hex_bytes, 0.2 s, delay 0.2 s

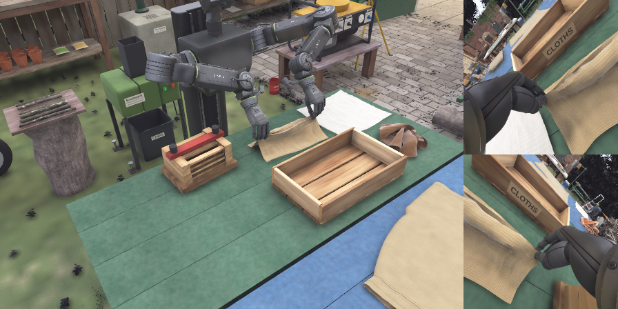R 59 779 1139, 0 100 0, 51 0 -86, 0, tips 15 42 101, 19 52 106, 2 43 103, -10 42 102, -23 44 92. L 263 780 1263, 0 100 1, -52 -1 85, 0, tips 17 -44 100, 18 -53 106, 4 -40 102, -10 -42 102, -24 -44 92. Base. Camera 858, -4 60 80, 100 6 0

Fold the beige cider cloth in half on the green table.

80686F7718068017E6FFF8008008007FD7EE7FC7FD7F17FD8007F48008008008007F479376D800800800FFF800800800800800800800800800800800800800800800800800800
